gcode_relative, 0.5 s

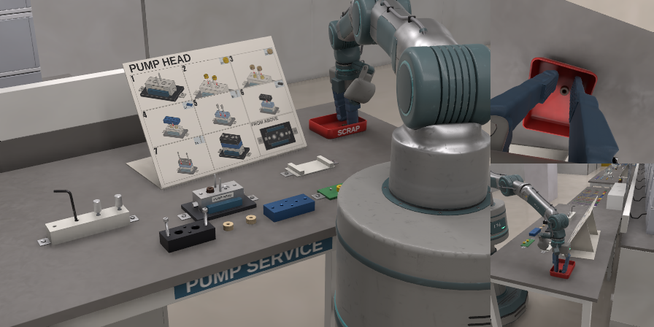R 792 -211 24, 5 -12 -99, -98 -19 -2, 25. Base. Camera -852 577 675, 88 -26 -39, -29 -95 -3

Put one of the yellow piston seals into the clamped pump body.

G91 G1 X-1.9 Y-0.5 Z15.2
